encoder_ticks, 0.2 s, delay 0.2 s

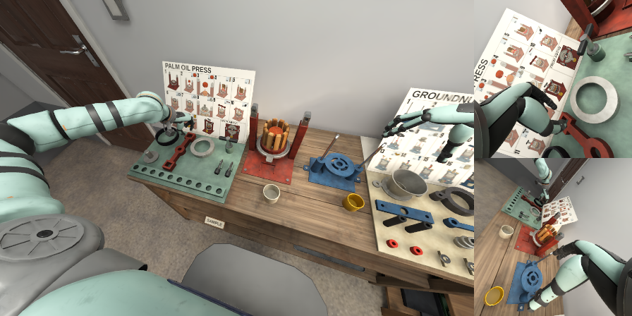R joints 56 81 -25 111 132 -87 9, 466 -253 294, -1 0 -100, 50 87 0, 81, tips 13 -10 103, 18 89 104, 3 90 105. L joints 49 85 -53 103 81 -49 27, 530 388 107, 3 16 -99, -93 38 4, 14, tips 13 -21 104, 12 -58 105, 6 -37 62. Torso joints 217. Base. Head 18 46. Camera 149 25 569, 54 21 -81, 30 -95 -5
2689,2972,1765,3312,3547,1059,2150,81,13,-10,103,18,89,104,3,90,105,2605,3020,1443,3220,2967,1494,2360,14,13,-21,104,12,-58,105,6,-37,62,217,0,0,2048,2252,2571

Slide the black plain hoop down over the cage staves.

2690,2972,1765,3312,3547,1058,2151,81,13,-10,103,18,89,104,3,90,105,2527,2991,1492,2951,3372,1547,1817,14,13,-21,104,12,-58,105,6,-37,62,217,0,0,2048,2251,2571
